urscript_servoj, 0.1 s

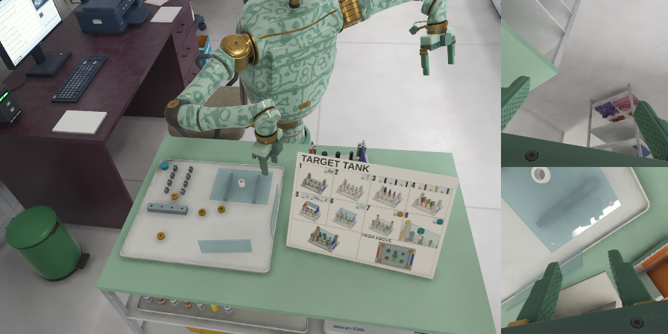R joints 75 67 -60 116 129 -125 62, 431 -328 138, 2 2 -100, -48 88 1, 50. L joints 135 85 -110 127 119 -102 74, 428 378 231, 38 0 -92, 0 100 -1, 110. Torso joints 307. Base. Camera 1189 -738 1056, -62 28 -73, 49 87 -8
servoj([1.3090, 1.1621, -1.0440, 2.0299, 2.2558, -2.1769, 1.0756]) # right
rq_move(139) # right
servoj([2.3601, 1.4814, -1.9215, 2.2206, 2.0787, -1.7745, 1.2922]) # left
rq_move(0) # left
set_torso([0.307])
set_base([0.000, 0.000, 0.0000])

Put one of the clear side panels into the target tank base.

servoj([1.2586, 1.2270, -0.9830, 1.9114, 2.2396, -2.1727, 0.7903]) # right
servoj([2.3598, 1.4802, -1.9219, 2.2202, 2.0782, -1.7751, 1.2932]) # left
set_base([0.000, 0.000, 0.0001])
